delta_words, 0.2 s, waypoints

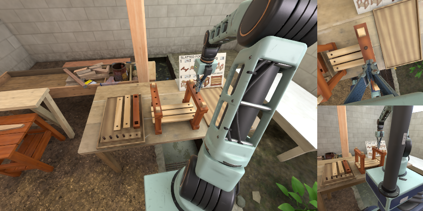R 239 474 554, 2 100 1, 99 -2 14, 0. Base. Camera 1458, 0 75 66, 100 0 0

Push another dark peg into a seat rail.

R down 9 near 1 tipnear 1 B500500500
